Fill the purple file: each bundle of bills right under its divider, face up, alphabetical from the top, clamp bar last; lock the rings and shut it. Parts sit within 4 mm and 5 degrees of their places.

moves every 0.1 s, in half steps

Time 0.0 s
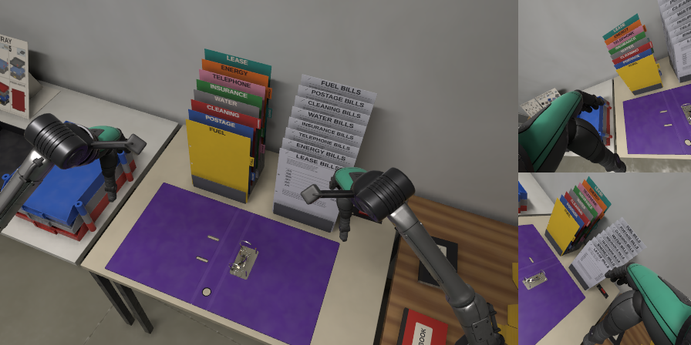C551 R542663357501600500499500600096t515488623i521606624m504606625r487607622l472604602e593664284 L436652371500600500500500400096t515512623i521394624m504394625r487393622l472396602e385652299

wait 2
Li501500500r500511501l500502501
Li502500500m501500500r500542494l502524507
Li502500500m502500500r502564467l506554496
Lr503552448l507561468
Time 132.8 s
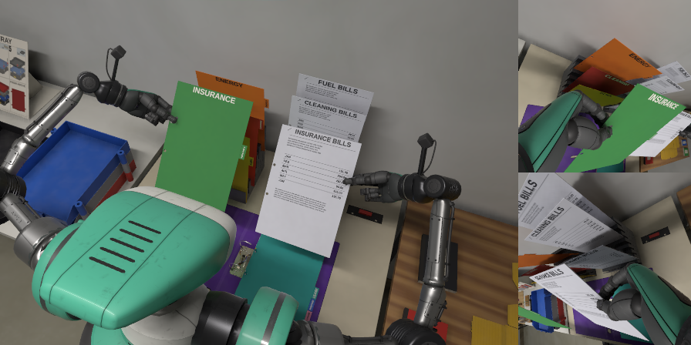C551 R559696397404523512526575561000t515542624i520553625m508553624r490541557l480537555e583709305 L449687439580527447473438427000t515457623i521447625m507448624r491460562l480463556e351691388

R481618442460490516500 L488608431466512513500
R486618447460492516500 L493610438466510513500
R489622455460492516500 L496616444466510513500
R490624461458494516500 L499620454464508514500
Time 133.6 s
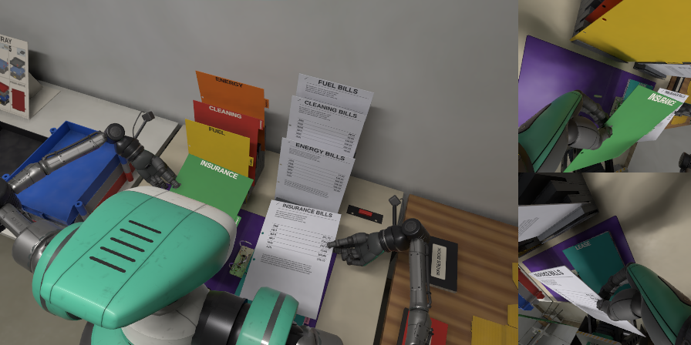C551 R555746380400502497501599511000t515542624i520552624m508553624r490541557l480537555e580718296 L447731420570511429480408466000t515457623i521447625m507448624r491460562l480463556e348698384

R497598480467498511500 L502546488487504506500e508504511
R498572486477498508500 L501522492494502503500
R499548490485498506500
R499524494492500503500
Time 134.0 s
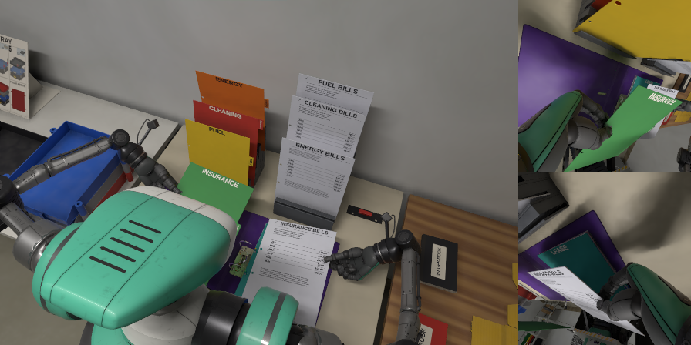C551 R554759378400495495496600495000t515542624i520552624m508553624r490541557l480537555e578725299 L447736419569509428481406470000t515458623i521447625m507448624r491460562l480463556e349699385

hold
hold
hold
hold
R487502506497504496500 L513498494
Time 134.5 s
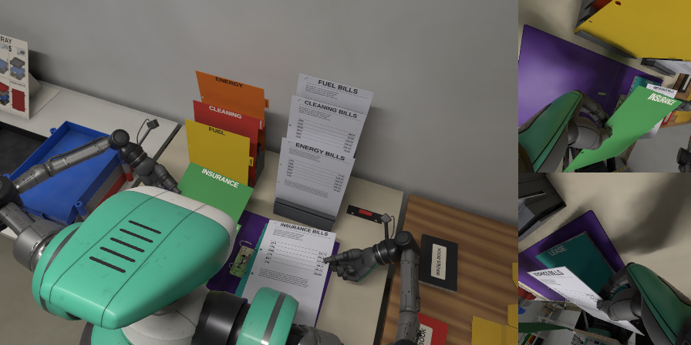C551 R554760378400496496496600495000t515542624i520552624m508553624r490541557l480537555e578725300 L447736419569509428482406470000t515458623i521447625m507448624r491460562l480463556e349699385

R473508510495508493500 L530498487
R473516510495508495500 L552500480500498498500
R483520507497506496500 L565500474
R492520503 L576500468502498498500
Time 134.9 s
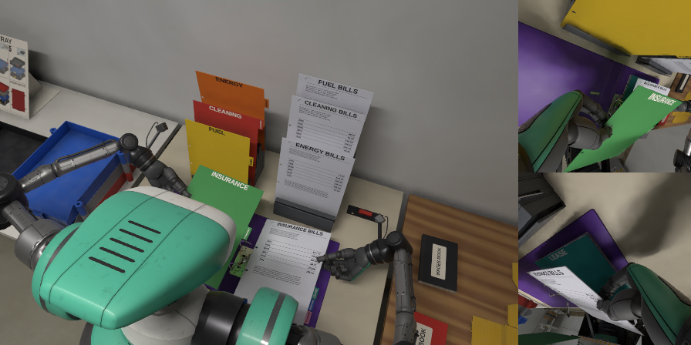C551 R550763380400500501500600492000t515542624i520552624m508553624r490541557l480537555e578726298 L457736415569509428481406470000t515458623i521447625m507448624r491460562l480463556e352700388

R496518501500500498500 L584500465502496498500
R498520500499500496500 L586500465501496496500
R498520500497500494500 L586500465501496496500e536504535
R500514500 L586500465503496495500
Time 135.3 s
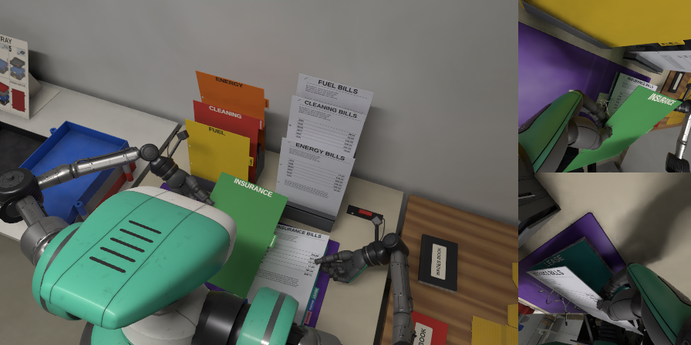C551 R549767380400502501502600491000t515542624i520552624m508553624r490541557l480537555e577727299 L474736408571508430480407469000t515458623i521447625m507448624r491460562l480463556e358702395

L586498465
L586500465502496498500
L584500467502496498500
L576500468501496496500
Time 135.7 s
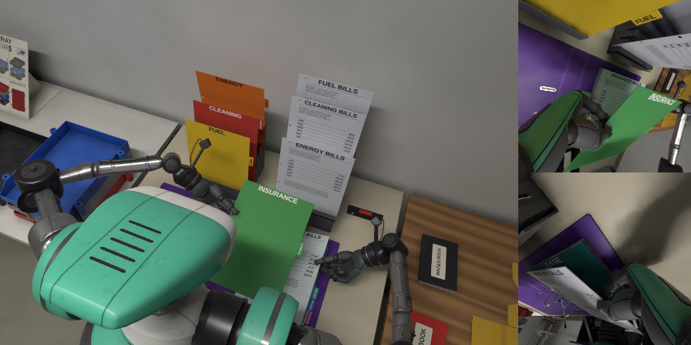C551 R549768380400503501503600491000t515542624i520552624m508553624r490541557l480537555e577727299 L492736401572508431479408467000t515458623i521447625m507448624r491460562l480463556e369704403

L565498472502496498500
L547500479e537494521
L532498487502498498500
L517500493
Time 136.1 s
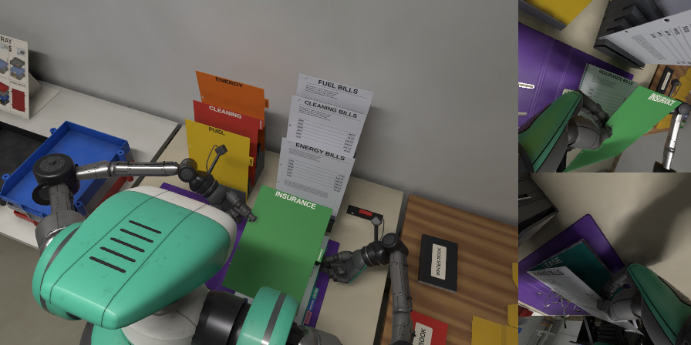C551 R549768380400503501503600491000t515542624i520552624m508553624r490541557l480537555e577727299 L502736397574508433478409465000t515458623i521447625m507448624r491460562l480463556e377704407

hold
hold
hold
hold
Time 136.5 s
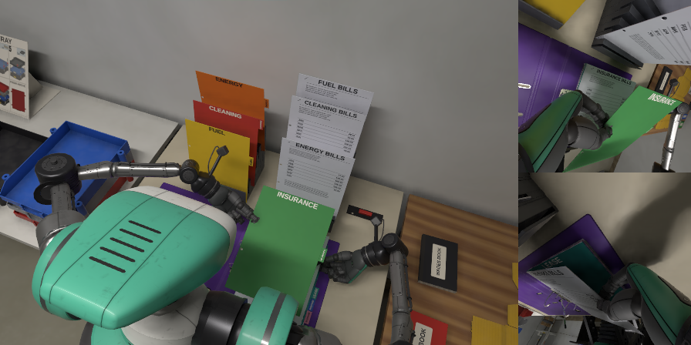C551 R549768380400503501503600491000t515542624i520552624m508553624r490541557l480537555e577727299 L503736396574508433477409465000t515458623i521447625m507448624r491460562l480463556e377704408

R500498500501502494500t503524489i500489495m497489494l500500501
R498498498500502486500t501508497i500496498m499496498l500500501
R498498498501504478500t500499500i500501500m500501500l501500500
R498502498501506469500t500499500i499501500l501500500
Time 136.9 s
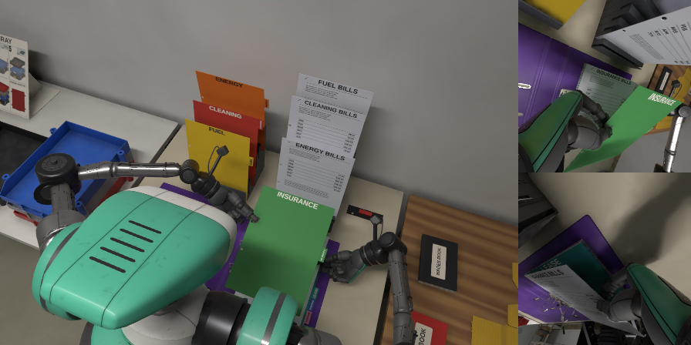C551 R549768380401512502511599491000t515540624i520553624m508554624r490542557l479537555e578724297 L503736396574508433477409465000t515458623i521447625m507448624r491460562l480463556e377704408

R499506496502508459500t500499500i499502500m501502500
R499508494501508453500t500498500i499502500m501502500 L500498500
R497504494502510449500t500493500i500506500m501505500r500500501l500500501
R497498494502510449500t500488500i501513501m501510501r500500503l500501502
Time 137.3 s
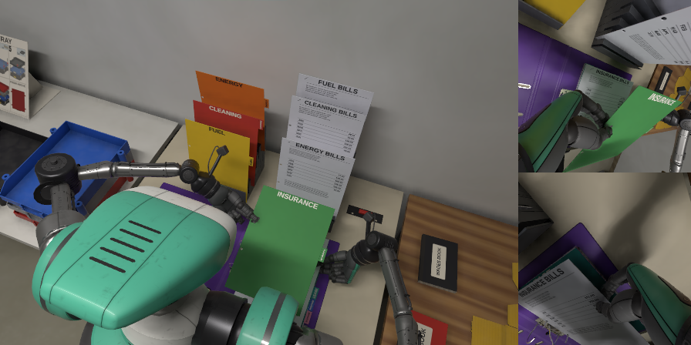C551 R549771379409541509541591491004t514537625i520556624m508557624r490541557l479537555e580717292 L503736397574508433477409465000t515458623i521447625m507448624r491460562l480463556e377704408

R499500494501508453500i502511501m499509501r500499503
R501502496502508461500i502507501r500499507
R507504495501504478500i502502500l500501501
R513506494501502492500m499501500
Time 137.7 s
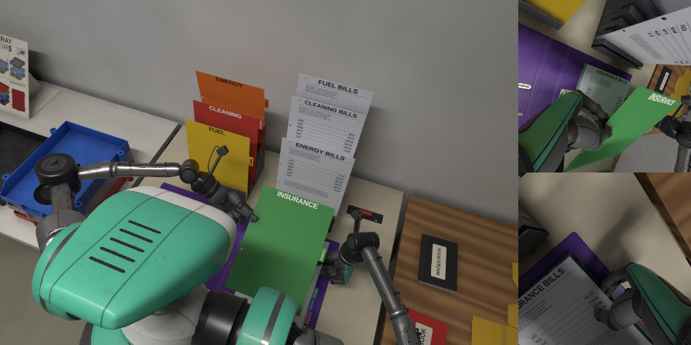C551 R550772379424564514563577489024t514527625i522566626m508566626r490540564l479538557e581712289 L503736397574508433477409465000t515458623i521447625m507448624r491460562l480463556e377704408

R517510491i501500500r500500502l500501501
R517510491i501500500l500501501
R523498490
R527482490500498502500l500501501
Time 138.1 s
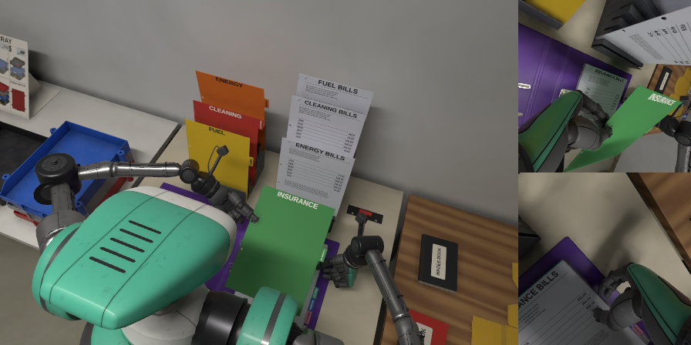C551 R554773377424564514563577489025t514527625i524566625m507567626r490540566l479539559e581710288 L503736396574508433477409465000t515458623i521447625m507448624r491460562l480463556e377704408

R526466488505496505500
R521456491510492511500
R515442494517486518500
R514426496524480525500
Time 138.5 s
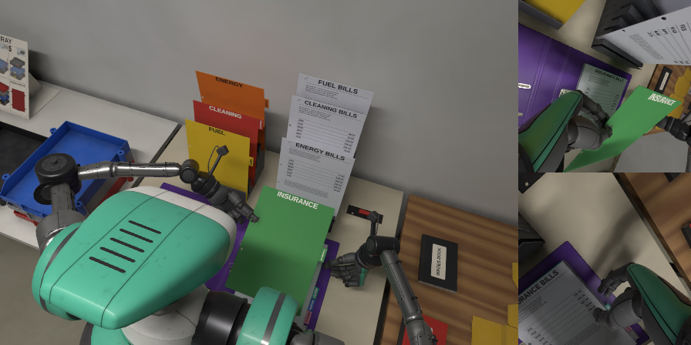C551 R558765375419558514558582497025t514527625i524566625m507567626r490540566l478539559e582702284 L503736396574508433477409465000t515458623i521447625m507448624r491460562l480463556e377704408

R514410496529476530500
R514402496531476534500
R512406498531476532500
R506420499527480528500
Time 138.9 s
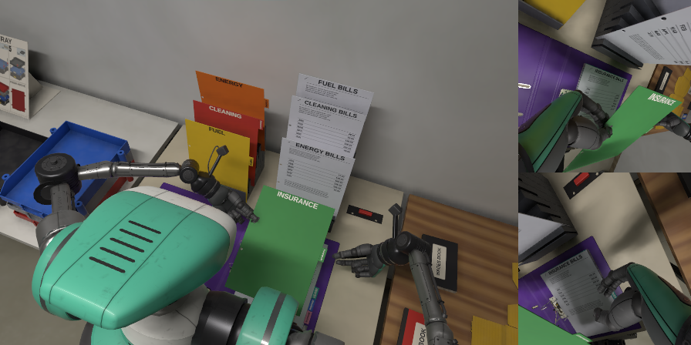C551 R561745374407537509538590523025t514527625i524566625m507567626r490540566l478539559e581690280 L503736396574508433477409465000t515458623i521447625m507448624r491460562l480463556e377704408

R487440506519484521500
R464460514512490514500
R445476522507494507500
R437488526
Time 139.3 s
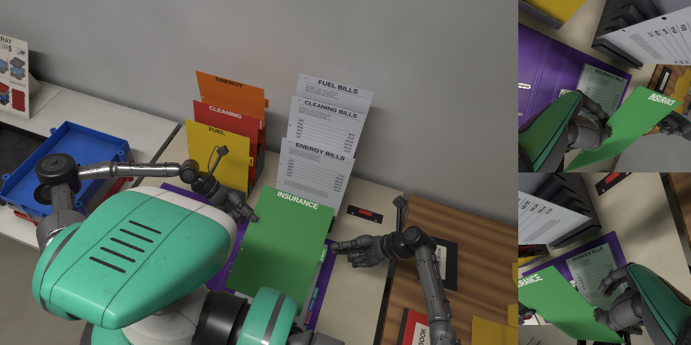C551 R555736376404526505526590535025t514527625i524566625m507567626r490540566l478539559e581691280 L503736397574508433478409465000t515458623i521447625m507448624r491460562l480463556e377704408

R445496522
R458498516
R477498508
hold
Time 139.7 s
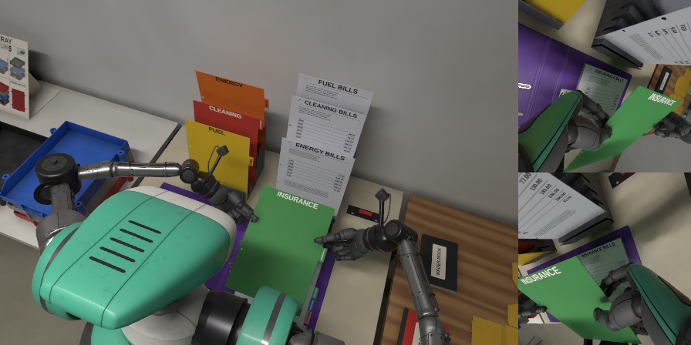C551 R546735380403526504526590535025t514527625i524566625m507567626r490540566l478539559e582696283 L503736397574508433478409465000t515458623i521447625m507448624r491460562l480463556e377704408

R500500500
hold
hold
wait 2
Rt501506500i500495500m499494500
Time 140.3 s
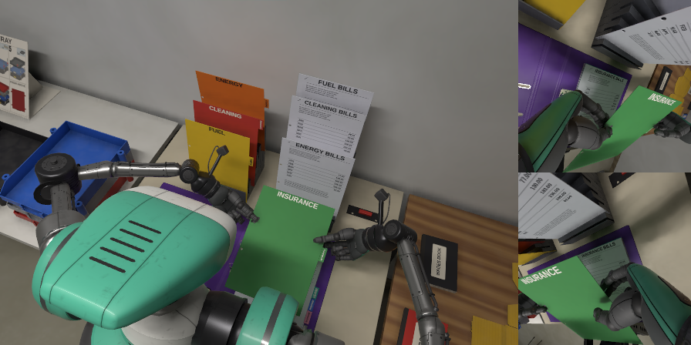C551 R546735380403526505526590535025t514527625i524566625m507567626r490540566l478539559e582696283 L503736397574508433477409465000t515458623i521447625m507448624r491460562l480463556e377704408

hold
Rt500506500i500495500m500494500
Rt500505500i500495500m500494500
Rt500505500i500495500m500494500
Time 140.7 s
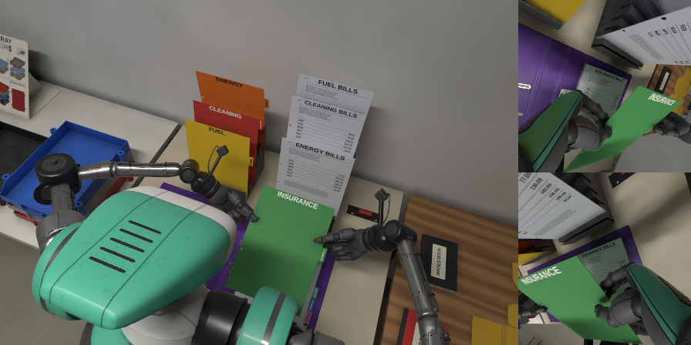C551 R546735380403526505526590535012t515534625i524561626m506560626r490540566l478539559e582696283 L503736397574508433478409465000t515458623i521447625m507448624r491460562l480463556e377704408

Rt500505500i500494500m500494500
Rt500505500i500494500m500494500
Rt500505500i500494500m500495500
Rm500498499
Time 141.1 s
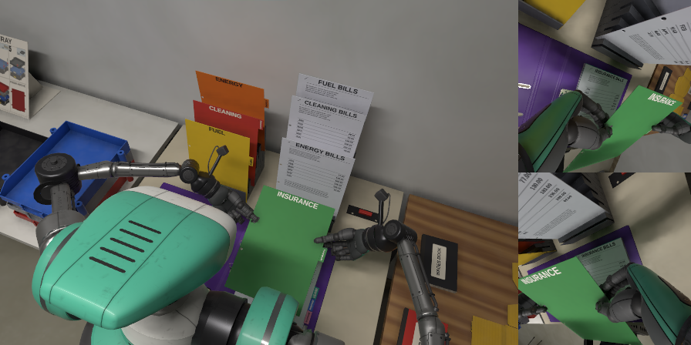C551 R546735380403526505526590535000t515539625i524554626m506553626r490540566l478539559e582696283 L503736397574508433477409465000t515458623i521447625m507448624r491460562l480463556e377704408

Rt501512495i498495497m500494496r500500499l501500499
Rt503524489i497490495m499489493r500500497l501500497
Rt504531483i496486493m498485491
Rr500500497
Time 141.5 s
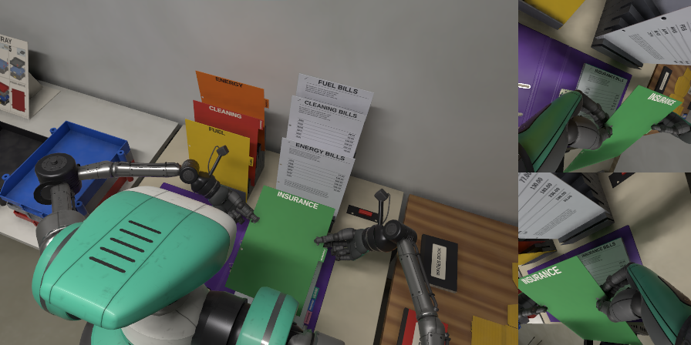C551 R545735380403526505526590535000t515542624i524552625m507552625r490540563l479539557e582696283 L503736396574508433477409465000t515458623i521447625m507448624r491460562l480463556e377704408

Rt504528485i496486493m498485491l502498499
hold
hold
hold
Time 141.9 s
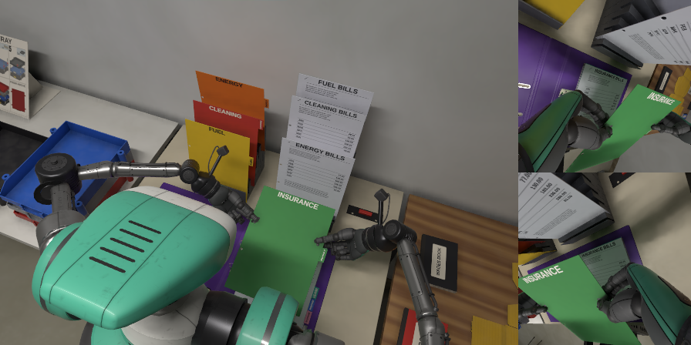C551 R545735380403526505526590536000t514542623i520552625m505552625r491540562l480538556e582696283 L503736396574508433477409465000t515458623i521447625m507448624r491460562l480463556e377704408

hold
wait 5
R502502500 L498502500t502485494i499508497m499507497l500501500
R502506500 L498506500t499500500i500501500m500501500l500500501
R502508498 L498508502t500501500i500499500m500499500l500499500
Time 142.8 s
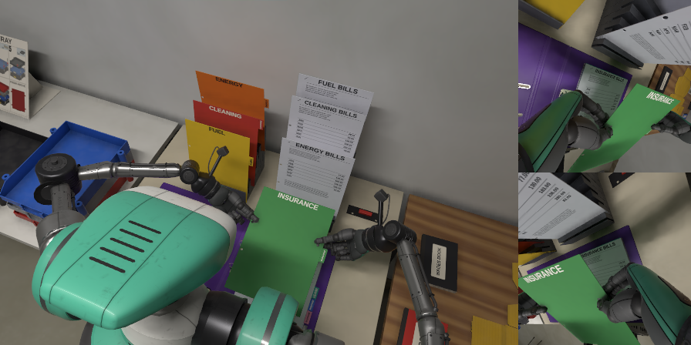C551 R546736380403526505526590536000t514542623i520553625m505552625r491540562l480538556e582696283 L503737396574508433477409465000t515459624i521446626m507447624r491460562l480463556e377704408

R502506498 L496506503t500501500i500499500m500498500l500499500
R500506498 L485504506t500501499i500498499m500498499
R500506500498500500500 L470504513i500498499m500498499
R506510497493500505500 L453502521t500501500
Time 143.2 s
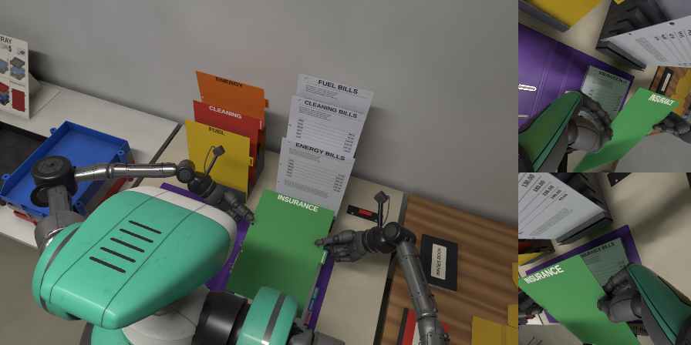C551 R546737380403525504525590535000t514542623i520553625m505552625r491540562l480538556e582696283 L499738398574507433477409465001t515461623i521444625m507444623r491460562l479462556e375705406

R514514496487498510500 L441500527t500501500i499498500
R523524492478498517500 L437494526i500499500r500500501
R529532492471498521500e501558534 L433488524t500502500m499499501r500500502l500500501
R529544492467498521500e500558540 L425482523i502499501l500499503
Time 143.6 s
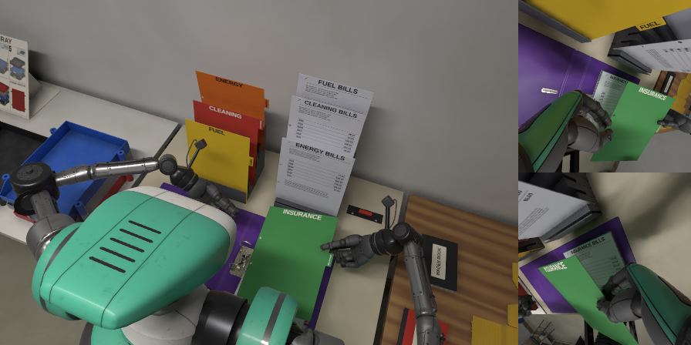C551 R551742378401514500514597519000t515542624i520553625m505550624r491540562l480538556e582705287 L486736404574508433478409465004t515462624i521443625m507443624r491460563l479462557e365704400

R523552492466498519500 L413478525t500502501r499500502
R514566496468498517500 L403474529t500502501i502500500m500499501r499500502l500499502
R504572499473500510500 L397470530
R498564502481500505500 L407474526i501500500r500500501
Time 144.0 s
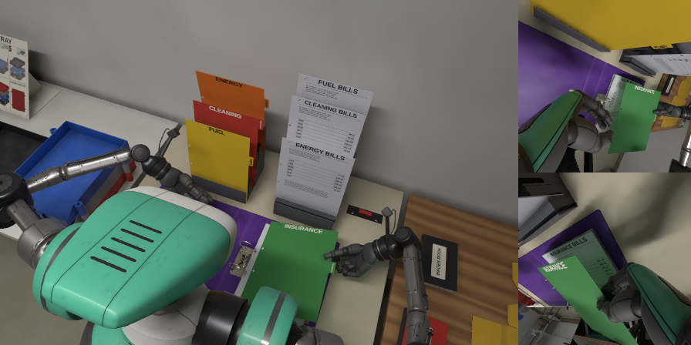C551 R553756378400504498504600499000t515542624i520553625m505550624r491540562l480538556e581716295 L466731410574508433478409465007t515464624i523442625m507442625r490460565l479461559e353701390

R496546503486500502500 L424480522
R498522502 L456488515
R498508500
hold
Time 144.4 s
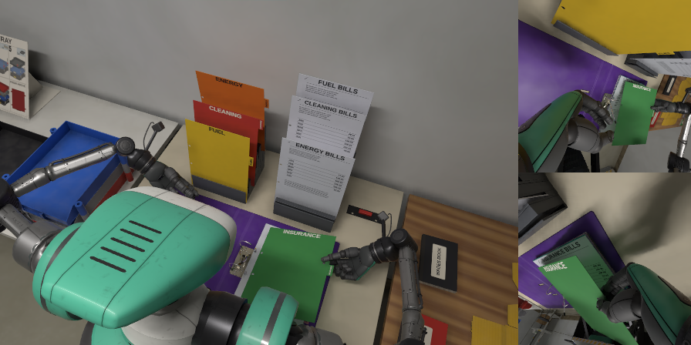C551 R553760378400503497503600495000t515542624i520553625m505550624r491540562l480538556e580720298 L459729412574507433477409465007t515464625i523442626m507442625r490460566l479461559e348699384

hold
R496500503506500499500 L490500516508500499500
R490500503512502498500 L479500536518498497500
R485502506516504498500 L463502560529496494500
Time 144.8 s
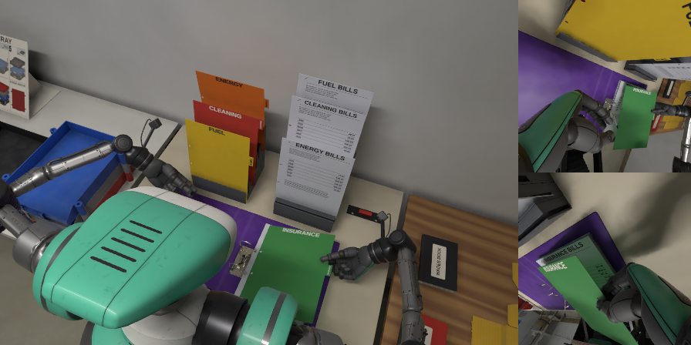C551 R552760379400504498504600500000t515542624i520553625m505550624r491540562l480538556e580720297 L456729417574512434476412458007t515464625i523442626m507442625r490460566l479461559e348699383

R483504507516504498500 L451502578539496492500
R485504506516504498500 L440502596549494489500
R487504506516502498500 L435502605553494488500
R489512506512502498500 L437504605553494488500
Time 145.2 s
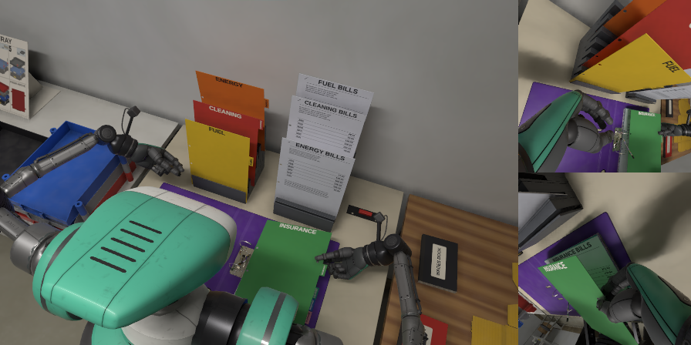C551 R548761380400506501506599511000t515542624i520553625m505550624r491540562l480538556e580718293 L444731437578527443472434431007t515464625i523442626m507442625r490460566l479461559e346698380

R492520503508502499500 L444504597551494490500
R494520501 L458504585547494491500
R498516500500500498500 L475504575545494489500
R498516500497500496500 L496504565543494489500e508504513
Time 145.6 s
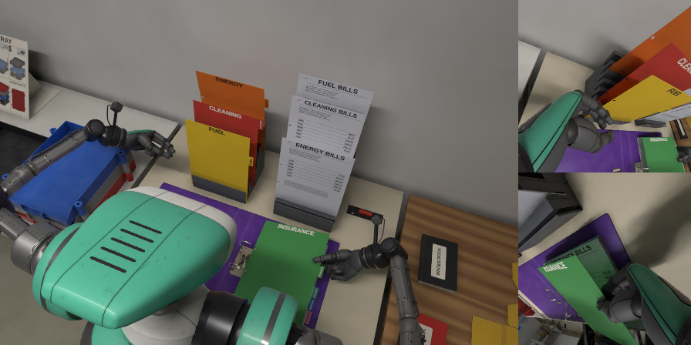C551 R548765381400507502507599513000t515542624i520553625m505550624r491540562l480538556e580719293 L437732454582537457471462412007t515464625i523442626m507442625r490460566l479461559e346698380

R498518500497500494500 L509504559543494489500e511502517
R498512500 L518502554541494492500
R500504500 L523504547539494492500
L521502535531496493500
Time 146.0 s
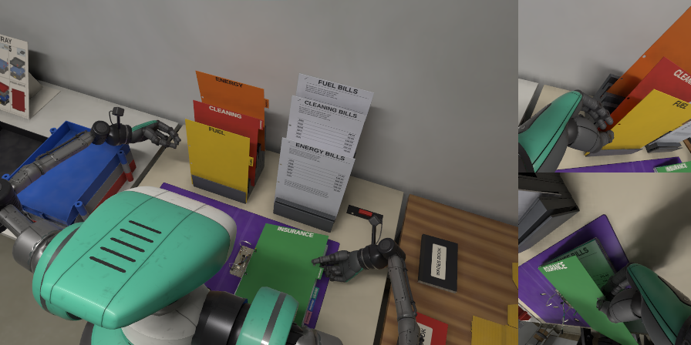C551 R547768381400509502510599512000t515542624i520553625m505550624r491540562l480538556e580720293 L440733466586542471473490404007t515464625i523442626m507442625r490460566l479461559e348700384

L516502524521498495500
L506500513512498496500
L503500504
hold
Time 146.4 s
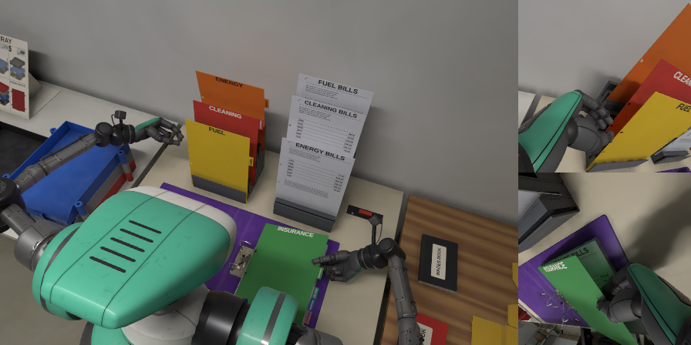C551 R547768381400510502510599512000t515542624i520553625m505550624r491540562l480538556e580720294 L442733468587543475474497404007t515464625i523442626m507442625r490460566l479461559e350701386

hold
hold
R500500500499502496500t503522490i500489495m500490494l500499500
R500498498496504488500t501508497i500496498m500496498l500499500
R500500498493506481500t500499500i500501500m500501500l500501500
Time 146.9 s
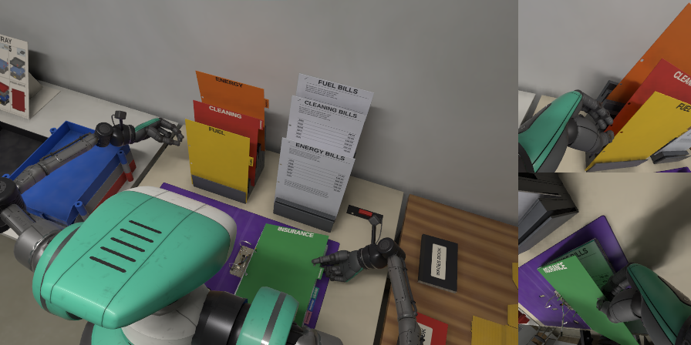C551 R547768381401513503513599510000t515541624i520553625m504550624r490540562l480537556e580719293 L442733468587543475474497404007t515464625i523442626m507442625r490460566l479461559e350701386

R501502496492510473500t500499500l500501500
R505508493491512465500t500499500i500502500m500502500
R509512493488514459500t500499500i499502500m500502500l501500500
R513512492488516457500
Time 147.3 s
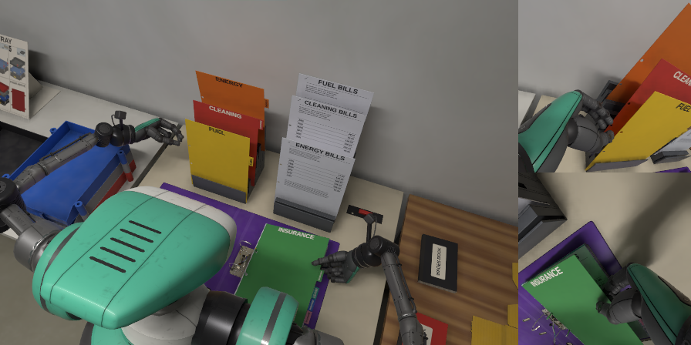C551 R549770380407536509536593502001t515539624i520555625m505553624r490540562l480538556e581713290 L442733468587543475474497404007t515464625i523442626m507442625r490460566l479461559e350701386

R513512492487516455500
R513510492488514459500i500499500
R513510492491510467500m500500499
R515512492495506481500
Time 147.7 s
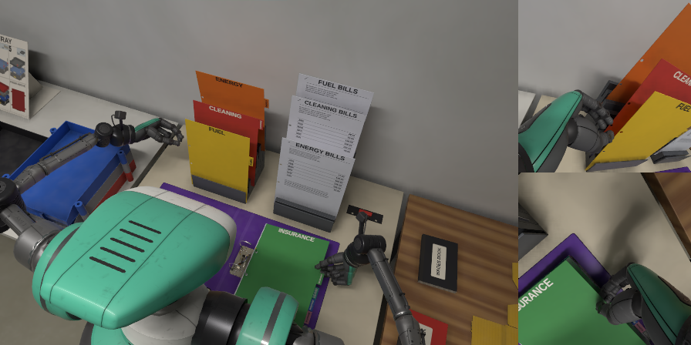C551 R552774379421560513560580490002t515538624i519556625m505555624r490540562l480538556e582710289 L442733468587543475474497404007t515464625i523442626m507442625r490460566l479461559e350701386

R517512491m500499499
R517510491
R517506491i501500500m500501501r500500501
R515502494t500499500i502502500m501503501r500500502l500500501
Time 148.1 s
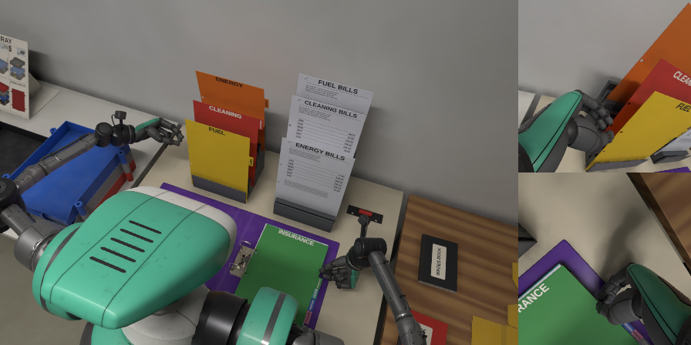C551 R555776377424563514562578489002t515538624i519555625m505554624r490540562l480538556e582709288 L442733468587543475474497404007t515464625i523442626m507442625r490460566l479461559e350701386

R515498494t500498500m501503501
R521490493i502502501r500500502
R529482492i502501501m501501501r500500502l500500501
R531470501503494504500i502501500
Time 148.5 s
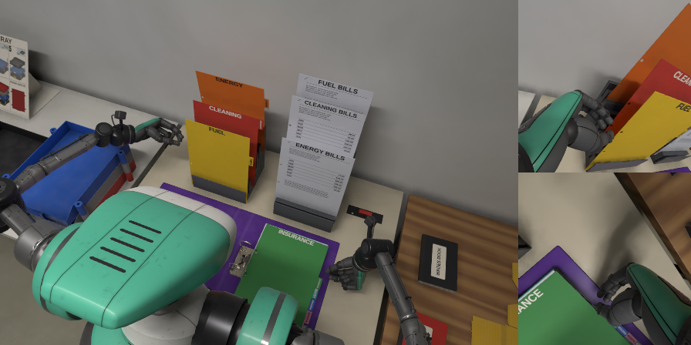C551 R560774376424563514562578489006t515536624i522558626m506557625r491540564l480538557e582706287 L442733468587543475474497404007t515464625i523442626m507442625r490460566l479461559e350701386

R527464516505488507500m501501500r499500502l500501501
R523454535510482515500i501500500l500501501
R522444551513476520500
R526432565518470524500l500501501
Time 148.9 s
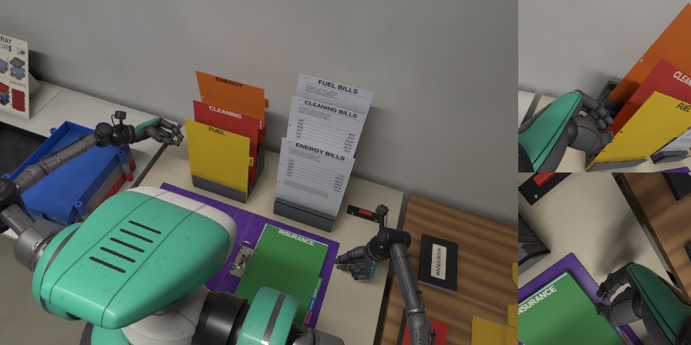C551 R565765381417555508555583501007t515536624i523558626m507558625r490540566l479538559e582710291 L442733468587543475474497404007t515464625i523442626m507442625r490460566l479461559e350701386

R529424574520466525500
R527424575522468525500
R523428569523472521500
R522434565528480514500
